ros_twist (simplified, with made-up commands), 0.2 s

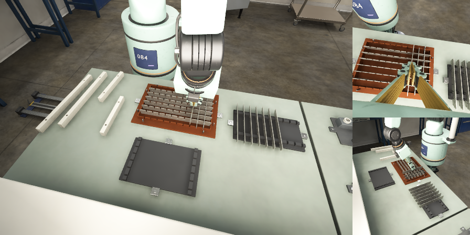R 424 297 68, -43 0 -90, 0 100 0, 1. Camera 909 310 581, -60 -10 -79, -20 98 3

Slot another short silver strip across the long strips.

twist: {linear: {x: 0.000, y: 0.000, z: -0.028}, angular: {x: 0.00, y: 0.00, z: 0.00}}
gripper: {position: 0.000}
